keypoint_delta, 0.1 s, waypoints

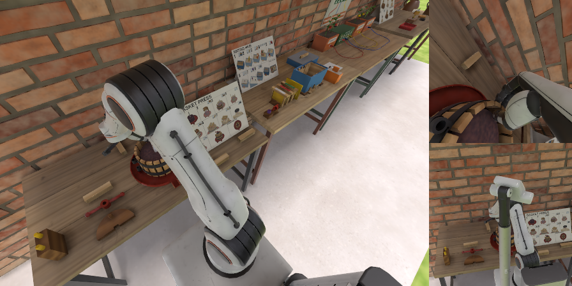R -345 701 611, 38 88 28, -59 0 80, 7, tips 21 51 176, 34 80 178, 9 80 178, -14 60 79, -31 60 72. Base. Camera 862, 0 77 63, 100 0 0

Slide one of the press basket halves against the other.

R501499498495500508503500496t503520493i498491496m499491496r500500500l501500500 B501500500
